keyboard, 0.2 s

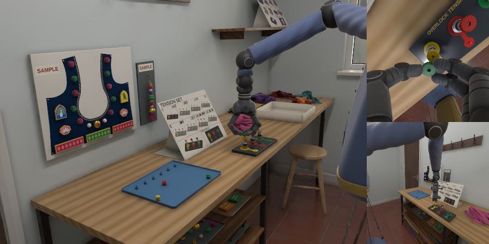R 276 486 1509, 0 100 0, 100 0 9, 16, tips 0 -20 158, 15 18 160, -15 18 160. Camera 581, -1 26 96, 100 4 0

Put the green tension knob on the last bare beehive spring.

> d28 f1 w39 q13 x15
